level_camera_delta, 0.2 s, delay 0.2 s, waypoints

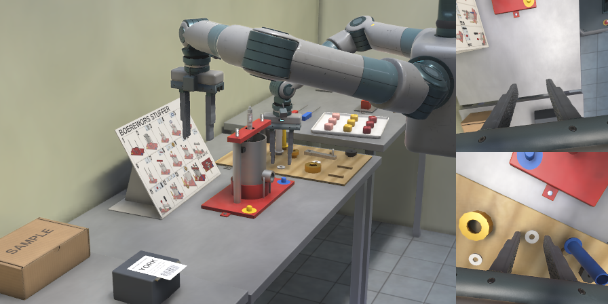R 180 856 2427, 0 100 0, -98 0 18, 46. L -80 570 1825, 0 100 0, 89 0 -46, 57. Camera 884, 0 32 95, 100 0 0

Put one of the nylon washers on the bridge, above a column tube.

R500514500500501500500 L500500500499500500500
